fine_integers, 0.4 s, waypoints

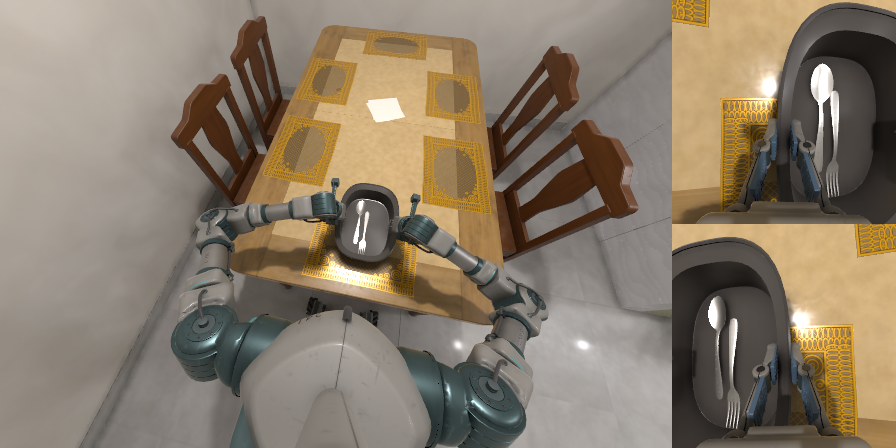R 498 -124 837, 47 15 -87, 2 -99 -16, 14. L 497 79 837, 40 -15 -90, -1 -99 16, 14. Base. Camera 102 12 1577, 43 9 -90, 21 -98 0
49759,-12438,83735,-28864,278,-7279,1370,49652,7937,83723,29184,312,6084,1354,0,0,0

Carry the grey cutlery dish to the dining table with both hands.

49682,-12371,82663,-28974,237,-7302,0,49543,7966,82646,29261,299,6082,0,18,-20,-4
